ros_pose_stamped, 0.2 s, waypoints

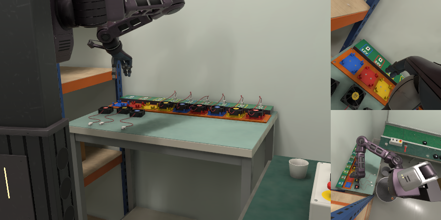R 450 -101 158, 0 -1 -100, 97 -23 0, 81, tips 12 -10 103, 20 89 104, 5 89 105, -8 34 55, -18 33 50. Base. Camera -884 -584 379, 94 22 -25, 22 -98 -3
pose: {position: {x: 0.4503, y: -0.1009, z: 0.1580}, orientation: {x: 0.785, y: 0.619, z: -0.004, w: 0.001}}
gripper: {position: 0.0806}
thumb: {thumb_x: 0.0122, thumb_y: -0.0104, thumb_z: 0.1030}
index: {index_x: 0.0198, index_y: 0.0895, index_z: 0.1042}
middle: {middle_x: 0.0049, middle_y: 0.0890, middle_z: 0.1054}
ring: {ring_x: -0.0081, ring_y: 0.0339, ring_z: 0.0551}
little: {little_x: -0.0182, little_y: 0.0331, little_z: 0.0496}
base: {forward: 0.0000, left: 0.0000, turn_left: 0.000}

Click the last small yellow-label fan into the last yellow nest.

pose: {position: {x: 0.4506, y: -0.1004, z: 0.1207}, orientation: {x: 0.784, y: 0.621, z: -0.002, w: -0.001}}
thumb: {thumb_x: 0.0122, thumb_y: -0.0109, thumb_z: 0.1037}
index: {index_x: 0.0199, index_y: 0.0894, index_z: 0.1042}
middle: {middle_x: 0.0050, middle_y: 0.0892, middle_z: 0.1054}
ring: {ring_x: -0.0081, ring_y: 0.0339, ring_z: 0.0548}
